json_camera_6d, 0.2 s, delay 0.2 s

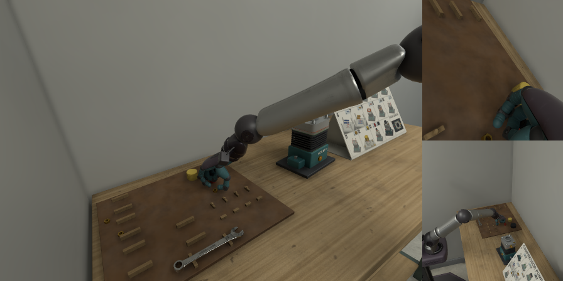R 12 153 650, 9 91 39, -87 -12 48, 12, tips 17 28 107, 17 66 108, 6 44 74, -10 40 66, -22 39 60. Base. Camera 417, -9 -91 -40
{"arm": {"position": [0.012, 0.153, 0.650], "rotation": [-0.487, 0.388, -0.783, -0.868, -0.119, 0.481], "gripper": 0.012, "thumb": [0.017, 0.028, 0.107], "index": [0.017, 0.066, 0.108], "middle": [0.006, 0.044, 0.074], "ring": [-0.010, 0.040, 0.066], "little": [-0.022, 0.039, 0.060]}, "base": [0.000, 0.000, 0.000]}

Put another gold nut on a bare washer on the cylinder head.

{"arm": {"position": [0.013, 0.166, 0.655], "rotation": [-0.487, 0.389, -0.782, -0.868, -0.120, 0.481], "gripper": 0.012, "thumb": [0.017, 0.028, 0.107], "index": [0.017, 0.066, 0.108], "middle": [0.006, 0.044, 0.074], "ring": [-0.010, 0.040, 0.065], "little": [-0.021, 0.039, 0.059]}, "base": [0.000, 0.000, 0.000]}
